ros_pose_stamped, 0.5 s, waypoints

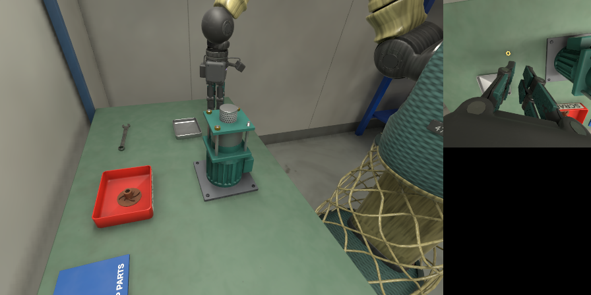R 594 -435 910, 0 1 -100, 53 85 0, 19. Camera 869 151 1234, -37 -70 -61, -90 43 5
pose: {position: {x: 0.5940, y: -0.4353, z: 0.9102}, orientation: {x: -0.275, y: -0.962, z: -0.002, w: 0.003}}
gripper: {position: 0.0185}

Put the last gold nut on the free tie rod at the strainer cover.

pose: {position: {x: 0.5890, y: -0.4421, z: 0.8253}, orientation: {x: 0.223, y: -0.975, z: -0.004, w: 0.000}}
